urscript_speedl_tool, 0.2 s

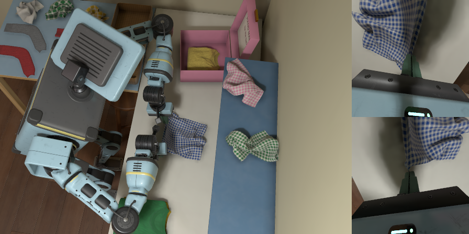R -83 1555 574, 22 97 13, 98 -22 -2, 1. L -60 1552 741, 21 97 -13, -96 23 15, 1. Base. Camera 2399, -1 90 44, 100 1 0

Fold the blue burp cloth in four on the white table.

speedl(in_tool([-0.016, -0.106, 0.053, 0.09, -0.07, 0.15]), a=5) # right
rq_move(254) # right
speedl(in_tool([0.015, 0.107, 0.063, -0.14, -0.04, -0.01]), a=5) # left
rq_move(254) # left
set_base([0.000, 0.000, 0.00])
